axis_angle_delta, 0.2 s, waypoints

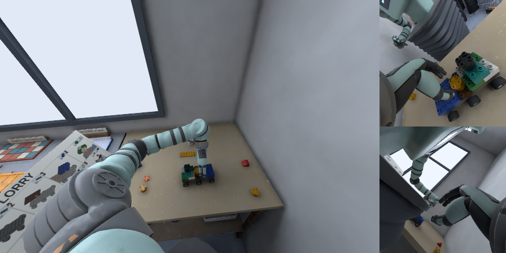R 198 -101 157, 29 82 -50, 17 47 87, 35, tips 13 16 104, 18 63 106, 4 64 105. L 385 263 75, -1 2 -100, 67 74 1, 42, tips 13 -12 104, 20 -66 105, 5 -68 106. Base. Head 40 35. Camera 103 58 623, 58 53 -63, 64 -77 -5

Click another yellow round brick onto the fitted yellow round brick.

right position: 0.0 0.0 0.0; gripper: 3.5; thumb: 0.0 0.0 0.0; index: 0.0 0.0 0.0
left position: 1.5 -3.8 0.7; rotation: -0.16 -0.05 0.99 1.3; gripper: 4.1; thumb: 0.0 0.1 0.0; index: 0.0 0.0 0.0; middle: 0.0 0.1 0.0
base: 0.0 0.0 0.0
